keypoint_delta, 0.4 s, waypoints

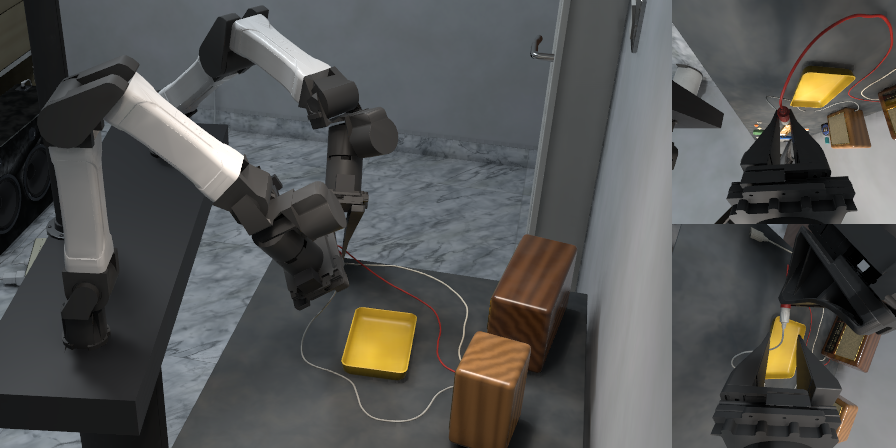R 8 830 1236, 48 78 40, 85 -52 1, 36. L 22 849 1296, -4 78 -62, 100 6 1, 14. Camera 958, 1 52 85, 100 -2 0

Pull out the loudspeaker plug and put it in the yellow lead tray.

R506505515501500500501500500 L500500500490499500510501500
